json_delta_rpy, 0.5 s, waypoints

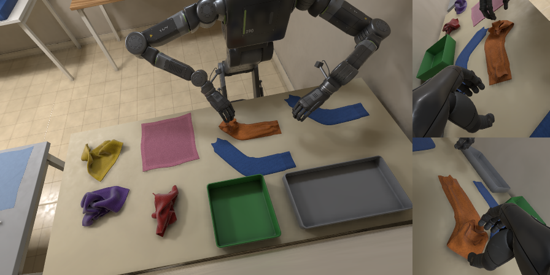R 329 -205 75, 17 13 -98, 78 58 22, 55, tips 15 12 124, 21 82 125, 4 82 125, -13 83 122, -28 84 109. L 418 130 112, 0 0 -100, -27 96 0, 50, tips 15 -14 124, 21 -79 125, 4 -79 125, -12 -79 122, -27 -81 110. Base. Camera 920 -311 910, -50 -1 -87, 15 98 -10

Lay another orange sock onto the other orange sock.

{"right": {"position": {"x": -3.6, "y": 0.5, "z": -8.0}, "rotation": {"roll": 3.0, "pitch": -4.3, "yaw": 0.0}, "grip": 0.57, "thumb": {"thumb_x": 0.1, "thumb_y": -0.6, "thumb_z": 0.0}, "index": {"index_x": 0.0, "index_y": 0.5, "index_z": 0.0}, "middle": {"middle_x": 0.0, "middle_y": 0.5, "middle_z": 0.0}, "ring": {"ring_x": 0.0, "ring_y": 0.2, "ring_z": 0.0}, "little": {"little_x": 0.1, "little_y": 0.5, "little_z": 0.0}}, "left": {"position": {"x": 0.0, "y": 0.0, "z": -0.1}, "rotation": {"roll": 0.0, "pitch": 0.1, "yaw": 0.0}, "thumb": {"thumb_x": 0.1, "thumb_y": 0.2, "thumb_z": 0.0}, "index": {"index_x": 0.0, "index_y": -0.2, "index_z": 0.0}, "middle": {"middle_x": 0.0, "middle_y": -0.1, "middle_z": 0.0}, "ring": {"ring_x": 0.0, "ring_y": 0.1, "ring_z": 0.0}, "little": {"little_x": 0.1, "little_y": 0.4, "little_z": 0.0}}, "base": {"forward": 0.0, "left": -0.1, "turn_left": 0.0}}
